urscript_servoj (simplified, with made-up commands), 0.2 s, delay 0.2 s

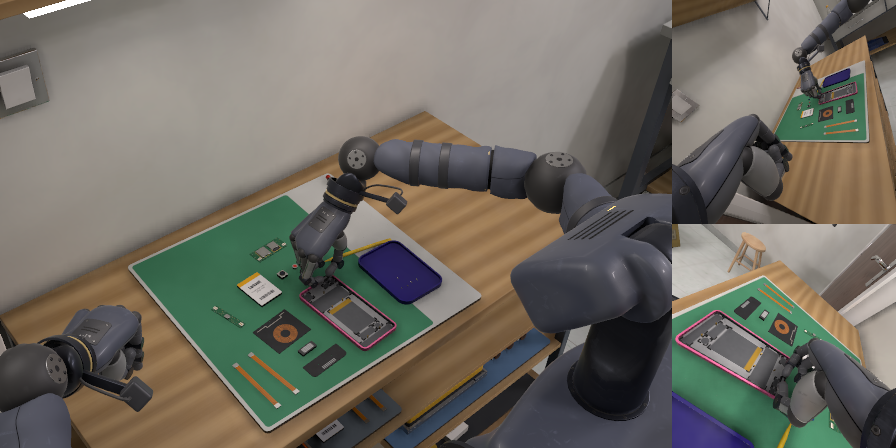R joints 87 23 -93 63 123 -69 -63, 597 -57 819, -4 -1 -100, -10 99 -1, 2, tips 18 34 106, 19 57 108, 6 44 66, -10 42 59, -22 40 54. L joints 84 86 -65 107 123 -61 -33, 478 330 1000, 17 -23 -96, -59 75 -29, 0, tips 21 -44 80, 17 -48 125, 6 -44 74, -10 -40 66, -22 -39 60. Torso joints 557. Base. Camera -167 533 1796, 59 -47 -66, -61 -79 2
right: servoj([1.5197, 0.4101, -1.6202, 1.0995, 2.1460, -1.1961, -1.1037])
right: rq_move(249)
right: set_thumb([0.018, 0.034, 0.106])
right: set_index([0.019, 0.057, 0.108])
right: set_middle([0.006, 0.044, 0.066])
right: set_ring([-0.010, 0.042, 0.059])
right: set_little([-0.022, 0.040, 0.054])
left: servoj([1.4592, 1.4979, -1.1392, 1.8652, 2.1423, -1.0661, -0.5755])
left: rq_move(255)
left: set_thumb([0.021, -0.044, 0.080])
left: set_index([0.017, -0.048, 0.125])
left: set_middle([0.006, -0.044, 0.074])
left: set_ring([-0.010, -0.040, 0.066])
left: set_little([-0.022, -0.039, 0.060])
set_torso([0.557])
set_base([0.000, 0.000, 0.0000])

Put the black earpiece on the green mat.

right: servoj([1.5044, 0.2742, -1.5928, 0.8692, 2.1520, -1.2588, -1.1804])
right: rq_move(255)
right: set_thumb([0.018, 0.036, 0.105])
right: set_index([0.019, 0.055, 0.106])
right: set_middle([0.006, 0.045, 0.066])
right: set_ring([-0.010, 0.042, 0.058])
right: set_little([-0.021, 0.040, 0.054])
left: servoj([1.4596, 1.4978, -1.1390, 1.8665, 2.1414, -1.0660, -0.5739])
left: set_index([0.017, -0.049, 0.125])
left: set_middle([0.006, -0.043, 0.074])
set_base([0.000, 0.000, -0.0002])
